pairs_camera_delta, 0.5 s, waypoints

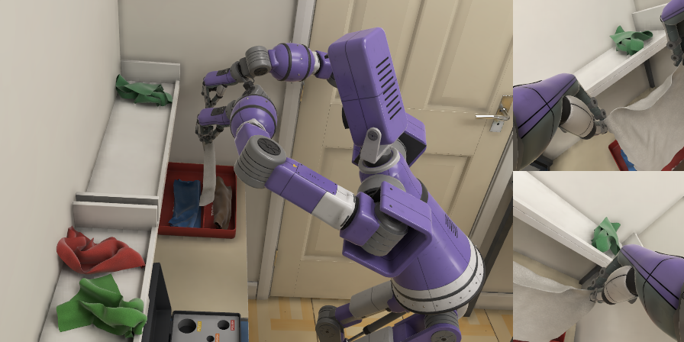R -144 -209 1887, -24 70 67, -95 -32 -1, 0, tips 16 43 125, 25 51 126, 5 45 125, -10 43 55. L -141 -96 1734, -23 67 71, 95 32 1, 0, tips 15 -39 125, 25 -47 125, 3 -45 125, -10 -43 56. Base. Camera 1305, 9 -80 -59

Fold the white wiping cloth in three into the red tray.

R: position x=-23 y=-2 z=+1 rotation rx=+0.2 ry=-1.9 rz=+1.9 thumb thumb_x=+0 thumb_y=+20 thumb_z=-8 index index_x=-4 index_y=-12 index_z=-4 middle middle_x=+0 middle_y=-7 middle_z=-5 ring ring_x=+0 ring_y=+0 ring_z=+0 | L: position x=-23 y=+2 z=+0 rotation rx=+0.5 ry=-1.4 rz=+2.0 thumb thumb_x=+2 thumb_y=-20 thumb_z=-7 index index_x=-4 index_y=+8 index_z=-3 middle middle_x=+2 middle_y=+7 middle_z=-4 ring ring_x=+0 ring_y=+1 ring_z=+1 | base forward=+0 left=+0 turn_left=+0.0
